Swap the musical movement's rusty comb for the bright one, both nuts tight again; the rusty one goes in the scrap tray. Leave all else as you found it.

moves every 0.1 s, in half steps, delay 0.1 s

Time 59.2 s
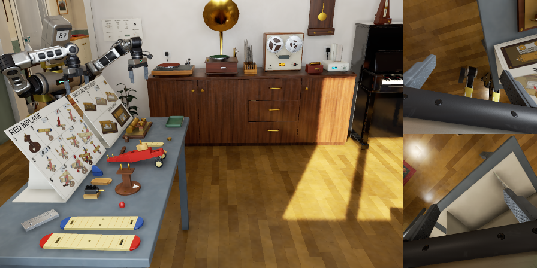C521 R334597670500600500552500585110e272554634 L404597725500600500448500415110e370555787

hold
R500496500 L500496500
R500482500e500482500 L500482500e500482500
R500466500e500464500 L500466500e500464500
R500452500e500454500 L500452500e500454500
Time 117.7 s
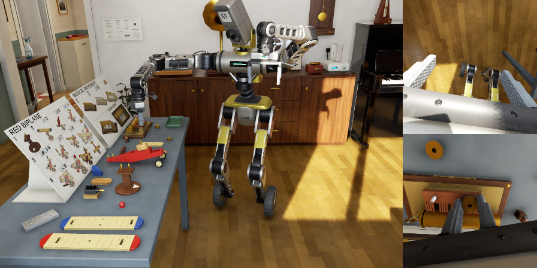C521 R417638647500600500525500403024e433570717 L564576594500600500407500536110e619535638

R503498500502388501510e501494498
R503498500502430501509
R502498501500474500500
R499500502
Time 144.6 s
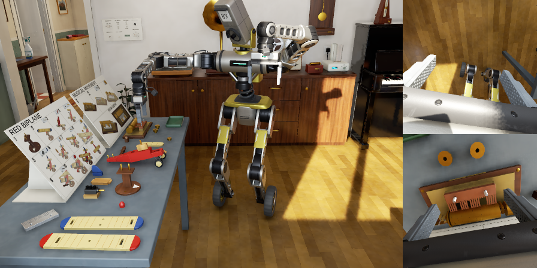C521 R417632655500600500495500400110e431569725 L564576594500600500407500536110e619534638

hold
R500520500
R500540500e501508493
R500542500e501508493
R498530499e501508493
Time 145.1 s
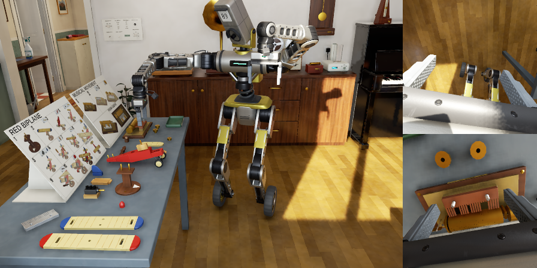C521 R417638655500600500496500400110e431570725 L564576594500600500407500536110e619534638

R500520500e501502496
R500512500e500504497
Re500504497
R500502500
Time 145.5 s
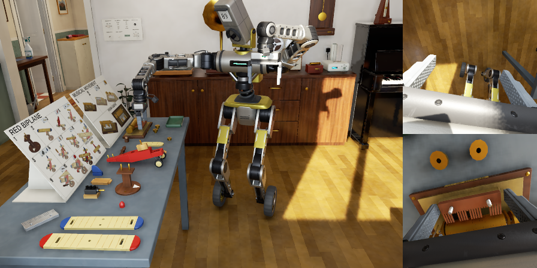C521 R417641654500600500496500400110e431571724 L564576594500600500407500536110e619534638

hold
R500500500500500500470
hold
R500500500
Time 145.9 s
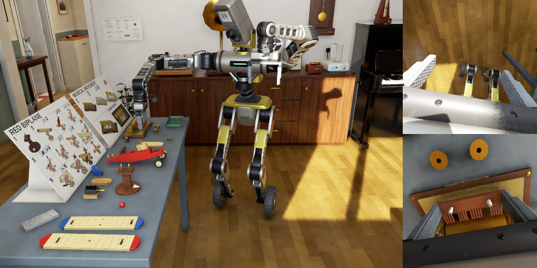C521 R417642654500600500496500400099e431571724 L564576594500600500407500536110e619534638

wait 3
R500486500
R500474500
R501466498
R506464502
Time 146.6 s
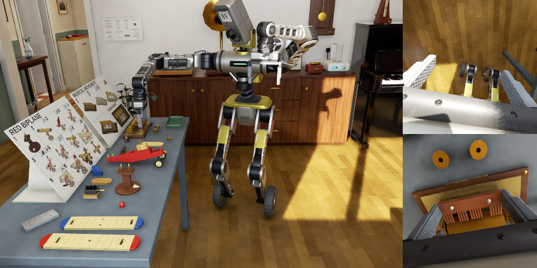C521 R417638655500600500496500400099e431570724 L564576594500600500407500536110e619534638

R529464518
R557466534
R579478552
R594492561
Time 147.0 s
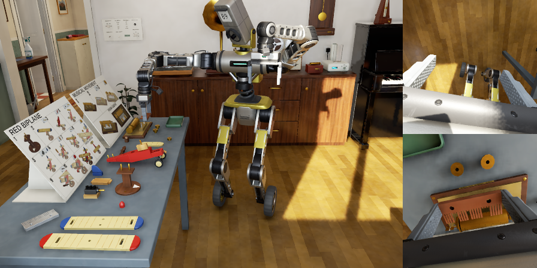C521 R425631660499600499495499400099e430568730 L564576594500600500407500536110e619534638

R602498565
R605500564501500498500
R603506566e502502540
R596514563
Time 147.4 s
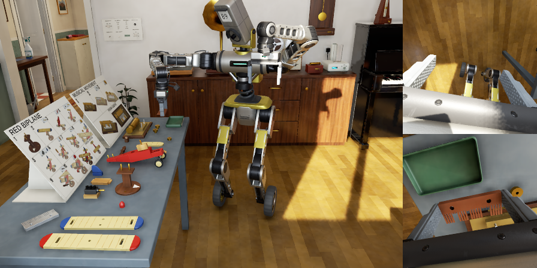C521 R444631672499600499496499400099e429569742 L564576594500600500407500536110e619534638

R571524546
R543534526
R520524510
hold
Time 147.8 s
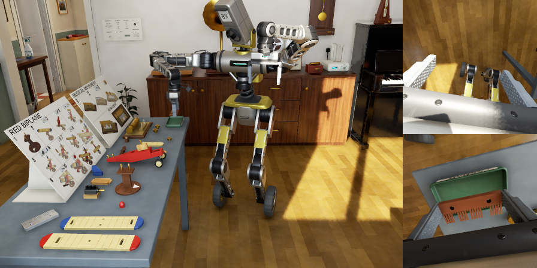C521 R460636682500600500496500400099e429571747 L564576594500600500407500536110e619534638

R500500500
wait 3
R500500500
hold
hold
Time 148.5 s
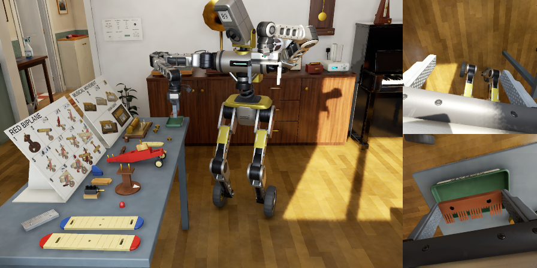C521 R460637682500600500495500400099e429571747 L564576594500600500407500536110e619534638

R500500500
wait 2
R498524499
R497548498500502500500
R497550500
R500538500
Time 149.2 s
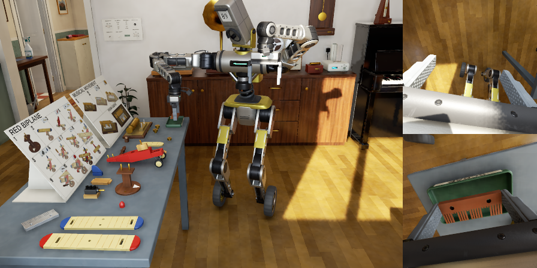C521 R459642682500600500495500400099e429572745 L564576594500600500407500536110e619534638

R500524500500500500500
R498512499
hold
hold
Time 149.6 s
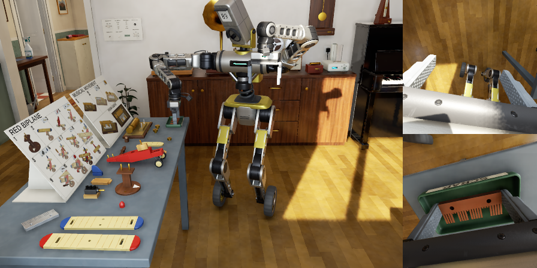C521 R459648682500600500495500400099e429573744 L564576594500600500407500536110e619534638

R502502501500500500511
hold
hold
R500500500
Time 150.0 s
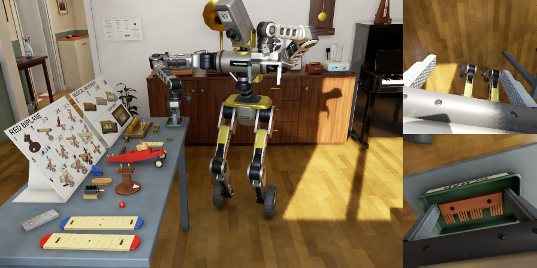C521 R459648682500600500495500400110e429573744 L564576594500600500407500536110e619534638

R500496500
R500470500
R498438499
R497406495
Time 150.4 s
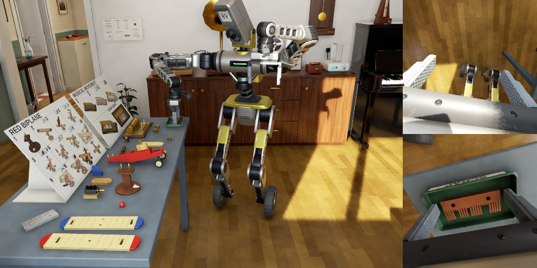C521 R459644682500600500494500400110e429573745 L564576594500600500407500536110e619534638

R490386490e503468505
R479382476e501466488
R464394459e501468473
R443430437503500500500
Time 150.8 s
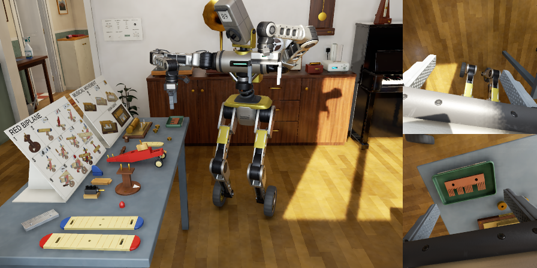C521 R456620678500600499495499400110e430567746 L564576594500600500407500536110e619534638

R426466416
R418490407
R418498407
R431502423
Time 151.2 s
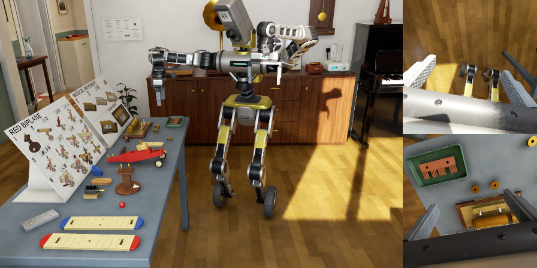C521 R443613663500600501495501400110e430563734 L564576594500600500407500536110e619534638

R451504446
R474504472
R490502490
hold
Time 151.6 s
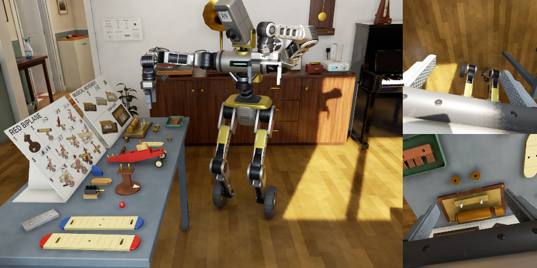C521 R432613651500600501495501400110e432562723 L564576594500600500407500536110e619534638

hold
B502500503
B508500512
B518500526
R501502496 L503502497 B528501540
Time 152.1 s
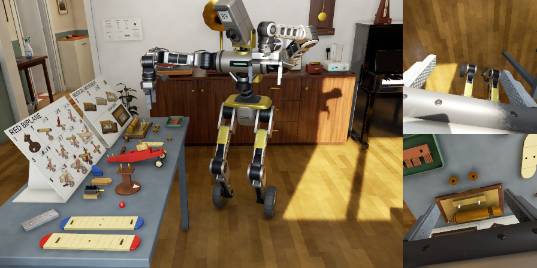C521 R432613649500600500495500400110e432562720 L564576593500600500407500536110e620534638

B536502551
B543503561
R501500499 B548503568
L501502499 B551503573
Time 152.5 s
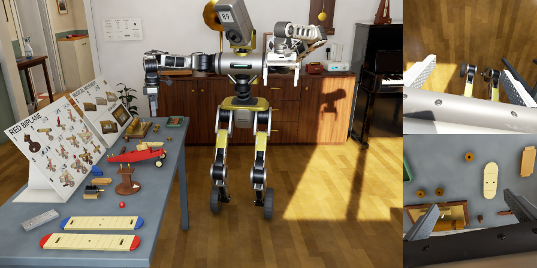C521 R442613616500600500510500401110e431562687 L581576581500600500402500521110e629534634

R502500499 B553503576
B552504576
B550504572
B546503567
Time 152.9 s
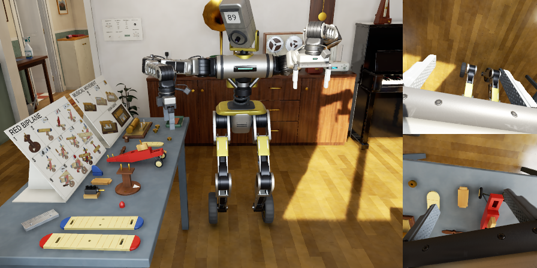C521 R465613571500600501532501405110e439562638 L609576568500600500400500499110e643534630

B541502559
B534502549
B526501537
L498498501 B517500524
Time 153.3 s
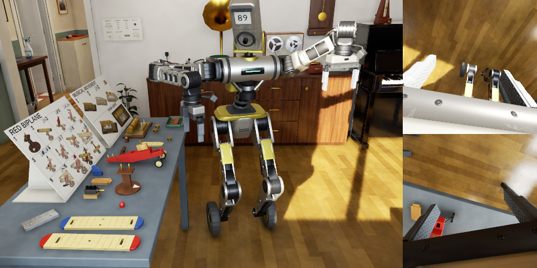C521 R491614539500600501549501413110e453562600 L633576562500600500402500481110e656534629

R496500501 B507500510
R494500502 L496498501 B504500500
B508500493
L499500498 B516500488
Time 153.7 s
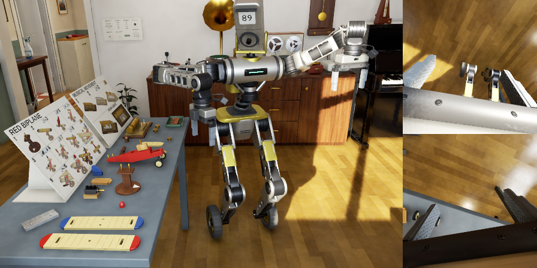C521 R497613532500600500552501415110e457562591 L638576561500600500403500477110e658534628

R501502497 B524500483
B530499478
B537499473
L497500499 B543499469
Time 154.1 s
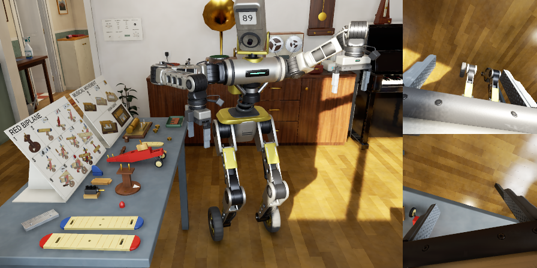C521 R493613526500600500548500412110e455562587 L635576548500600500402500481110e658534615

R497502499 B548499465
L499502498 B553498461
R498500501 B558497457
B562497454
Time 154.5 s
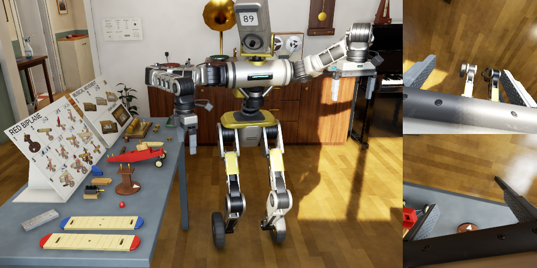C521 R481613514500600500539500408110e450562579 L625576520500600500400500492110e655534584

B565497451
B568497449
B570497448
L499500498 B572496447
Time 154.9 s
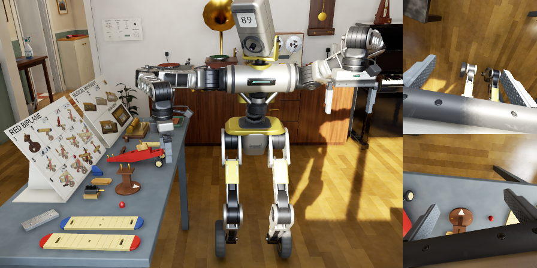C521 R464613499500600500525500403110e442562568 L607576485500600500400500506110e646534544

B573496446
B574496445
B573497445
B572497446
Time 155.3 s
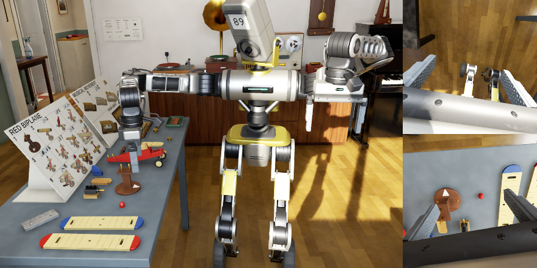C521 R442613485500600500509500400110e432562556 L580576448500600500403500522110e628534500

B570497448
B568496450
B564497452
B561497455
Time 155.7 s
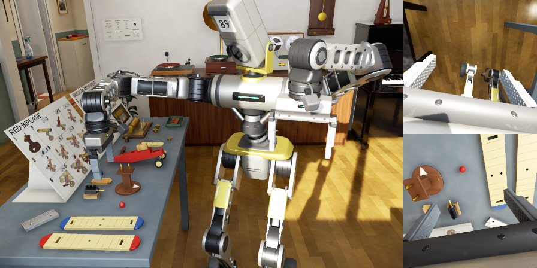C521 R418613475500600500493500400110e420562547 L549576416500600500407500537110e605534460

B557498458
B552498461
B546499465
B541499470
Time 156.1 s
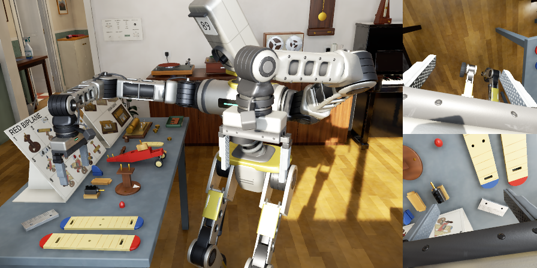C521 R398613470500600500481500402110e409562541 L521576395500600500413500549110e582534431

B535499474
B529499479
B522500484
R503500499 L504498502 B515500489
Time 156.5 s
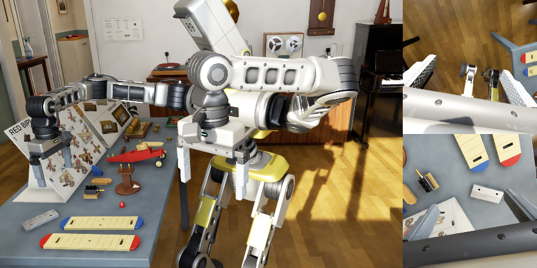C521 R386614468500600500473500404110e402562538 L501576383500600500417500556110e565534415

B508500494
hold
R500498500
hold
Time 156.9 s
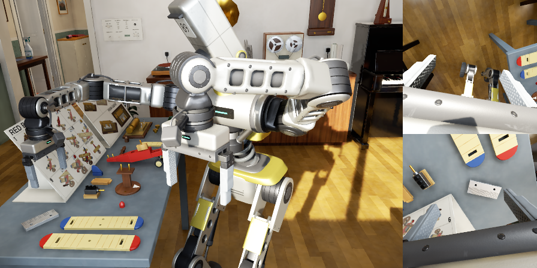C521 R382614468500600500471500404110e400562537 L496576381500600500418500558110e561534411

hold
hold
R478506486500526500500
R455518473500552500500
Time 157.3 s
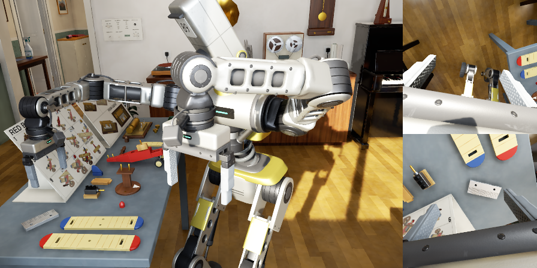C521 R382613468500600500471500404110e400562537 L497576381500600500418500557110e561534411

R447552467500562500500
R451580471500558500500
R471582482499536502500
R488566492
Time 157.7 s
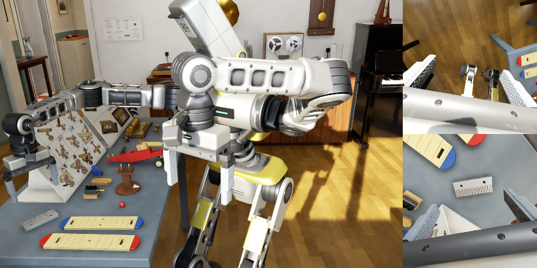C521 R372626461501600501433501426110e400566527 L497576381500600500418500557110e561534411

R498536499
hold
R500500500
hold
R499504502
